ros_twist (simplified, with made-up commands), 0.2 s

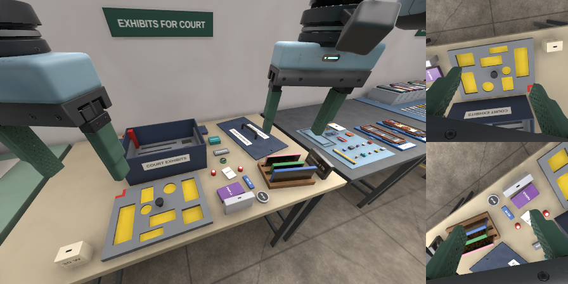R 419 -139 1190, 0 0 -100, 8 100 0, 76. L 326 163 1185, 0 0 -100, 6 100 0, 82. Base. Head 0 37. Camera 203 1 1317, 80 0 -60, 0 -100 0

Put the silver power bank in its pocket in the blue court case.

right_twist: {linear: {x: 0.107, y: -0.124, z: -0.171}, angular: {x: -0.01, y: 0.00, z: -1.09}}
right_gripper: {position: 0.036}
left_twist: {linear: {x: 0.085, y: -0.167, z: -0.147}, angular: {x: 0.00, y: 0.00, z: -0.81}}
left_gripper: {position: 0.042}
cmd_vel: {linear: {x: 0.000, y: 0.000}, angular: {z: 0.00}}
head: {pan: 0.00, tilt: 0.00}
